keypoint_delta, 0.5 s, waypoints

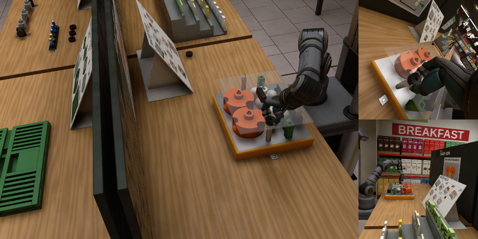R 234 809 864, 0 100 0, -47 0 89, 23, tips 10 23 104, 18 60 105, 3 56 106. Base. Camera 949, -5 67 74, 100 8 0

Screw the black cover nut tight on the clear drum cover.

R500500500492501512506501486t507513496i499491498m501495498 B500500500
